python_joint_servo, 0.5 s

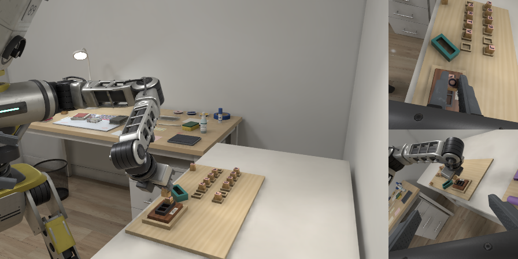R joints 33 31 -1 132 -90 88 14, 371 -101 277, 27 87 -42, 80 -44 -40, 110. L joints 96 22 -111 83 -98 115 159, 465 236 109, -13 70 -71, 98 20 1, 17. Torso joints 345. Base. Camera 990 -317 508, -58 76 -30, 80 61 -1
right.servo_j([0.572, 0.546, -0.015, 2.304, -1.563, 1.544, 0.252])
right.gripper.move(0.110)
left.servo_j([1.673, 0.383, -1.933, 1.445, -1.707, 2.004, 2.774])
left.gripper.move(0.017)
torso.move(0.345)
base.move(0.000, 0.000, 0.000)

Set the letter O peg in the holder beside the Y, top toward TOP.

left.servo_j([1.667, 0.364, -1.959, 1.416, -1.676, 1.985, 2.805])
left.gripper.move(0.000)
